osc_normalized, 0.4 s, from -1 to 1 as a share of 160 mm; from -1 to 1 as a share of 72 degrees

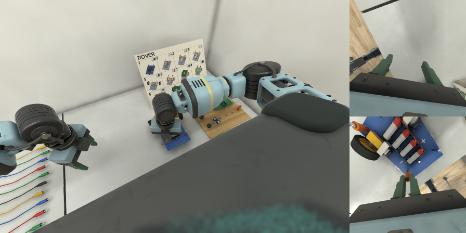R 396 -128 843, 0 0 -100, -49 -87 0, 12. L 432 163 911, 1 0 -100, 88 -47 1, 78. Base. Camera 143 -34 1371, 52 -27 -81, -46 -89 0

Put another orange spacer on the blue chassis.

[-0.003, -0.005, -0.104, 0.000, 0.000, 0.000, 1.00, 0.000, 0.000, 0.000, 0.000, 0.000, 0.000, -0.41, 0.000, 0.000, 0.000]
